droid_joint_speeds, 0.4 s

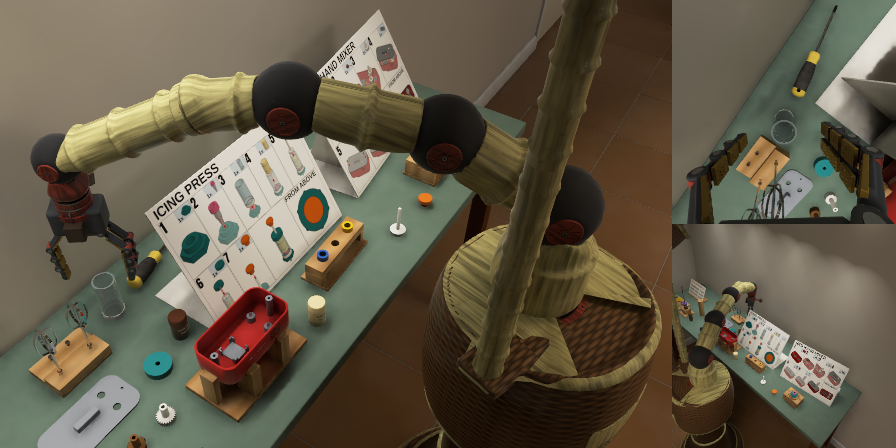R joints -44 58 12 46 0 64 -103, 620 561 988, 0 0 -100, -56 -83 0, 112. Torso joints 327. Base. Camera -315 750 1960, 54 -45 -71, -63 -77 1

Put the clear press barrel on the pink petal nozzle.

[0.00, 0.05, -0.01, -0.04, -0.02, 0.01, -0.01, 0.15, 0.000, 0.000, 0.000, 0.000]
